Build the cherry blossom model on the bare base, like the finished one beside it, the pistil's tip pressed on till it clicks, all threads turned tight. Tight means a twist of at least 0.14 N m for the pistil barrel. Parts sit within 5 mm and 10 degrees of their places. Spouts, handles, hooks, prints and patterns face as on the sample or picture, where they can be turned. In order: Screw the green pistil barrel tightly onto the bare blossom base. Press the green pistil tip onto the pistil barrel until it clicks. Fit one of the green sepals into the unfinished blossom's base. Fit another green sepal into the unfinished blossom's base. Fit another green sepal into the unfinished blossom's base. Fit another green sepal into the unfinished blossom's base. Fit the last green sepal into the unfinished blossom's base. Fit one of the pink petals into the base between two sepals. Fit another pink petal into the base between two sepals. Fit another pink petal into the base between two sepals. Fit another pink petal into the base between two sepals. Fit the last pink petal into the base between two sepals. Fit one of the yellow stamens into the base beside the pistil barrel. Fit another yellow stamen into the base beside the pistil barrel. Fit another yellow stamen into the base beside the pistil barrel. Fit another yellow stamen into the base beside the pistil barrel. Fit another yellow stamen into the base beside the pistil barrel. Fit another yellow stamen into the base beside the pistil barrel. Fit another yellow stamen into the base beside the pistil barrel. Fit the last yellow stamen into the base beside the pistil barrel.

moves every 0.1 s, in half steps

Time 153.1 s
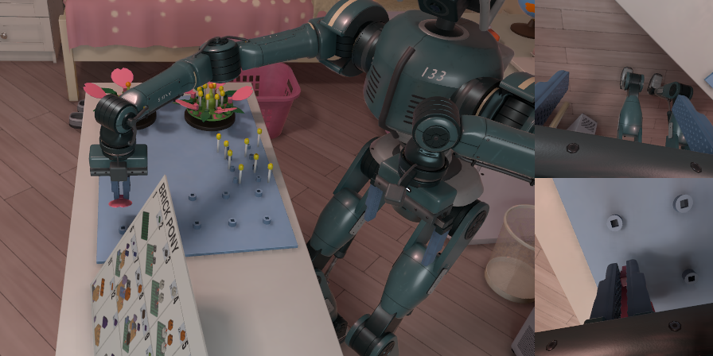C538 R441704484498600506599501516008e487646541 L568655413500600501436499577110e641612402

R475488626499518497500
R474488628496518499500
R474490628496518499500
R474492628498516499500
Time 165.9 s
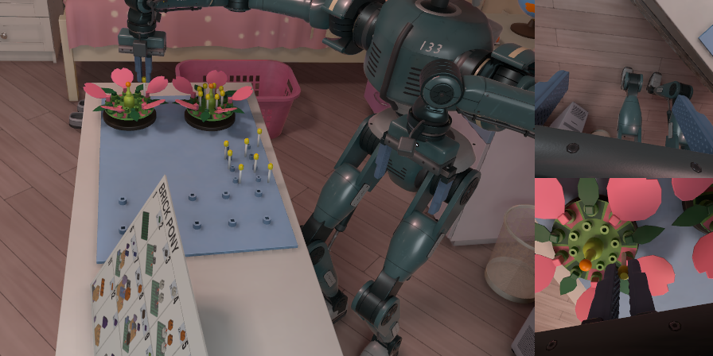C538 R437688580500600501600500500011e493640627 L577655444500600500433499574110e651612435

R487522506
R496508501
hold
hold
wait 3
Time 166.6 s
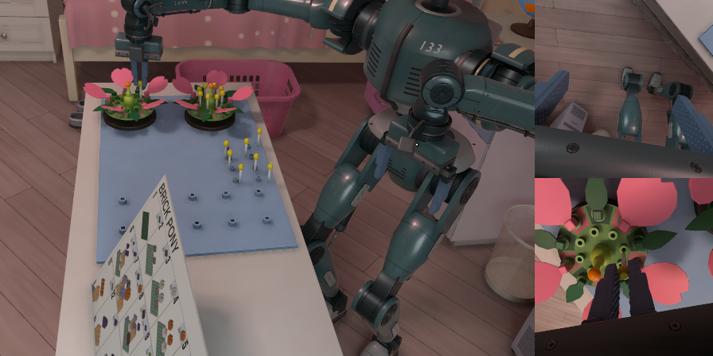C538 R435690580500600501600500499011e493641627 L577655444500600500433499574110e651612435

R501500498
hold
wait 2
R500502500
R497506501501500498500
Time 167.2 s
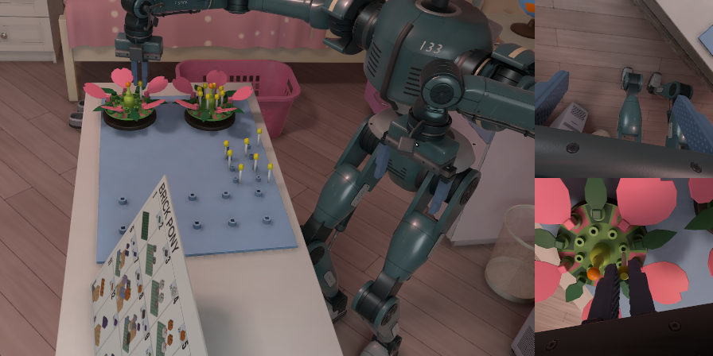C538 R435690580500600501600500499011e493641627 L577655444500600500433499574110e651612435

R499510504
R499512502
R499512502
R500512500
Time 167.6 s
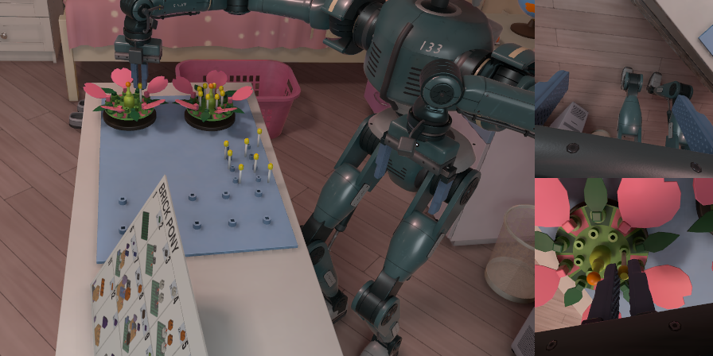C538 R435693581500600502600500499011e493642626 L578655444500600500433499574110e651612435

R500512500
R500512500
R500512500
R500512500
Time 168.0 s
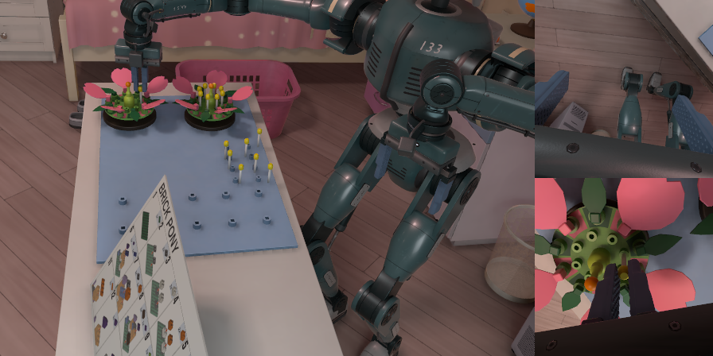C538 R435695581500600502600500499011e493642626 L578655444500600500433499574110e651612435

R500514500
R500514500
R500514500
R500518500
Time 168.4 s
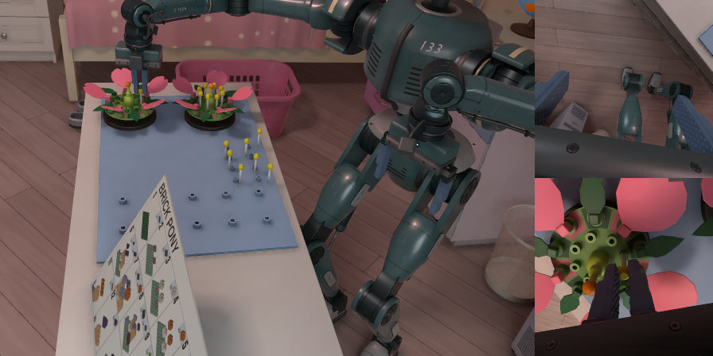C538 R435696581500600501600500499011e493643626 L578655444500600500433499574110e651612435

R500520500
R498502499
hold
hold
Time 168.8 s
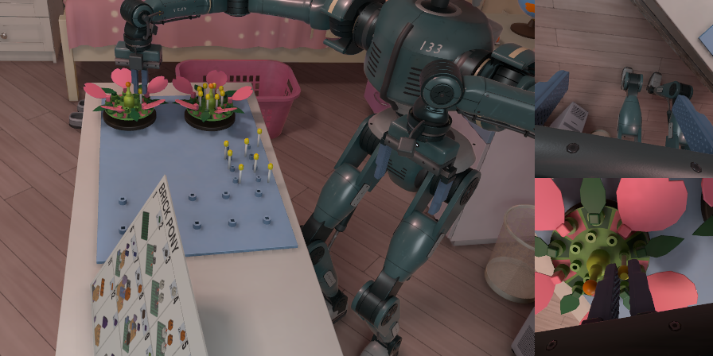C538 R435696581501600502600499499011e493643626 L577655444500600500433500574110e651612435

R500502500
hold
hold
R500502500500500500510
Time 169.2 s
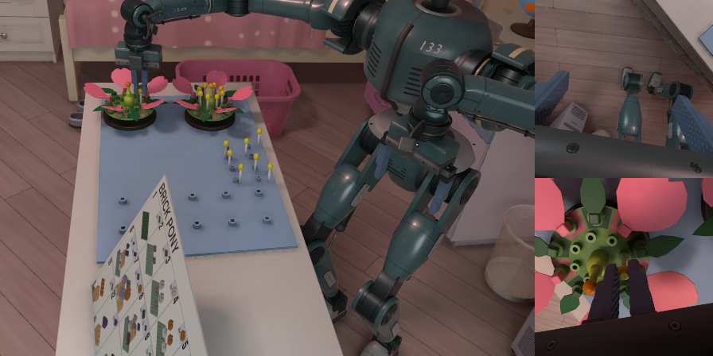C538 R435696581500600502600500499012e493643626 L578655444500600500433499574110e651612435

R500502500500500500505
hold
hold
R500496500
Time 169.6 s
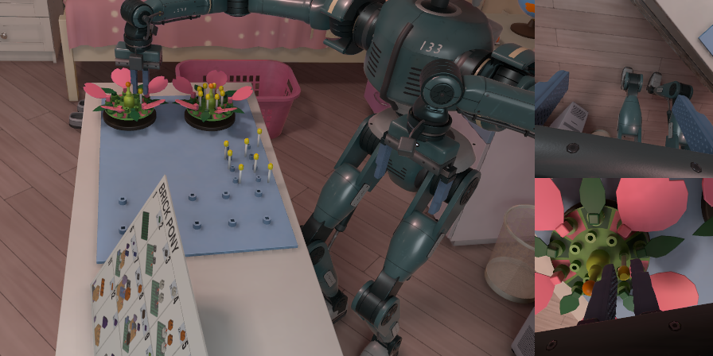C538 R435696581500600502600500499016e493643626 L578655444500600500433499574110e651612435

R500484500
R506472496
R521468488500496500500
R540470473498492499505
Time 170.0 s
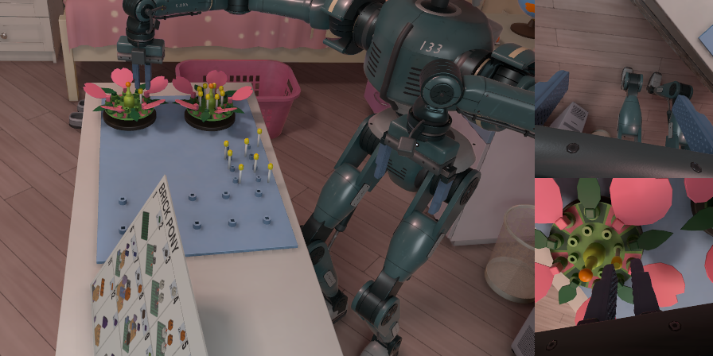C538 R438691579500600502600500501016e493641627 L577655444500600500433500574110e651612435

R567474457498486499500
R587480441500482500500
R603486431500480500500
R611490427500478500500
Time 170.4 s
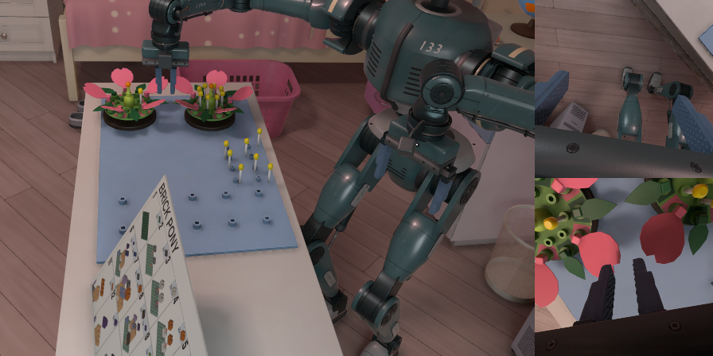C538 R456687566500600501599500514021e495641629 L578655444500600500433500574110e651612435

R613496428499478497500
R611506425499478497500
R611518425499478497500
R609528427500478500500e483516456
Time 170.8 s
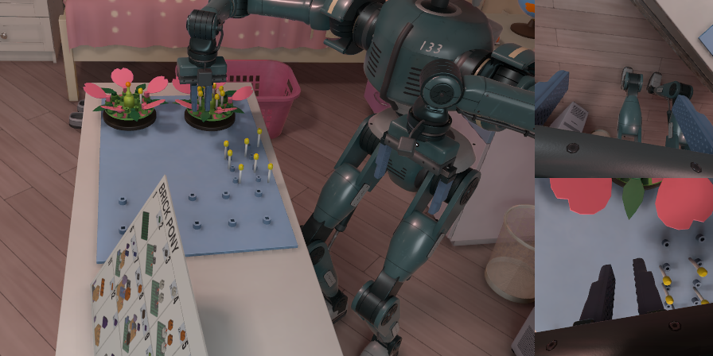C538 R480689551500600500595500530021e493643625 L577655444500600500433500574110e650612435

R598538434500480500500
R582542443499484497500
R554538463499490497500
R530528480498494499500
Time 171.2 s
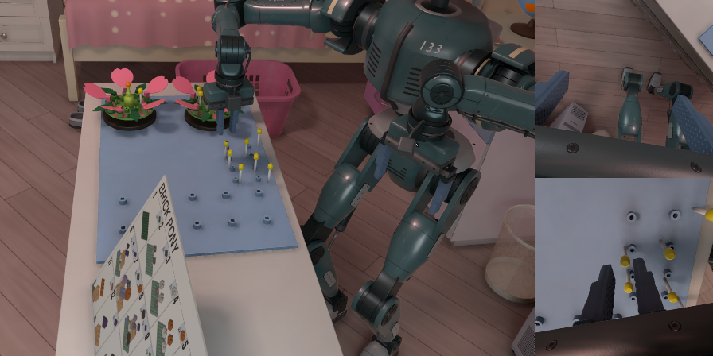C538 R495697540500600500592500539021e490648615 L577655444500600500433500574110e650612435

R511516491
hold
R500500500
hold
R498502499
R496514501503500499500
